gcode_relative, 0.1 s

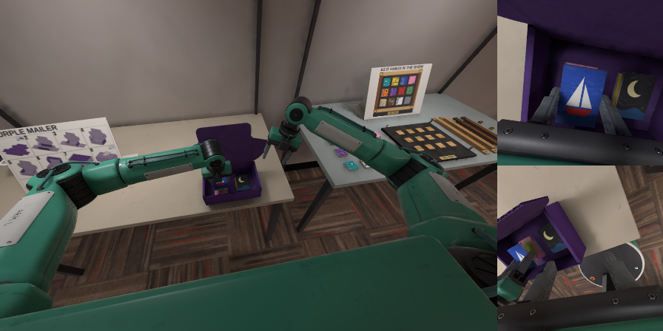R 553 -191 963, -4 27 -96, -32 -91 -24, 71. L 562 39 850, 17 1 -99, 1 -100 0, 57. Base. Camera 132 -16 1449, 63 -11 -77, -17 -99 0

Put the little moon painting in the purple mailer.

T1 G91 G1 X0.4 Y0.6 Z0.0
T2 G91 G1 X-0.1 Y0.2 Z-8.7 A0.0 B0.0 C0.0 S48.3
